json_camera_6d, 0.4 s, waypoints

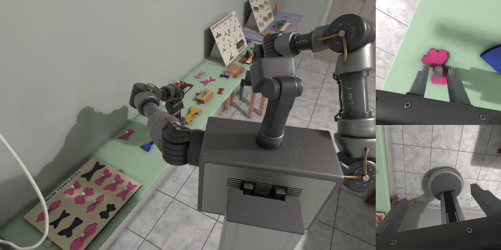R 289 -113 1095, 0 75 66, 98 13 -14, 110. L -71 52 1481, 0 75 66, -97 -16 18, 32. Base. Camera 1953, 0 -75 -66
{"right": {"position": [0.289, -0.113, 1.095], "rotation": [0.191, -0.652, 0.734, 0.982, 0.125, -0.144], "gripper": 0.110}, "left": {"position": [-0.071, 0.052, 1.481], "rotation": [-0.239, 0.642, -0.728, -0.971, -0.156, 0.181], "gripper": 0.032}, "base": [0.000, 0.000, 0.000]}

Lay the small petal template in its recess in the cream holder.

{"right": {"position": [0.289, -0.113, 1.095], "rotation": [0.191, -0.652, 0.734, 0.982, 0.125, -0.144], "gripper": 0.110}, "left": {"position": [-0.071, 0.054, 1.483], "rotation": [-0.239, 0.644, -0.727, -0.971, -0.156, 0.181], "gripper": 0.000}, "base": [0.000, 0.000, 0.000]}
